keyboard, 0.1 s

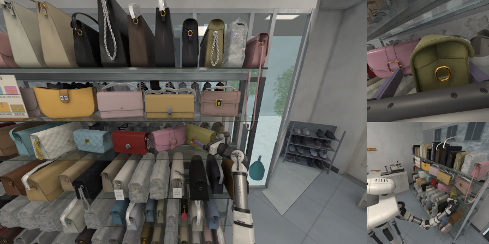R 119 315 671, -63 -7 77, 77 0 63, 110. Base. Head 0 17. Camera 1496, 0 29 96, 100 0 0

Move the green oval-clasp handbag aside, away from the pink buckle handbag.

> w8
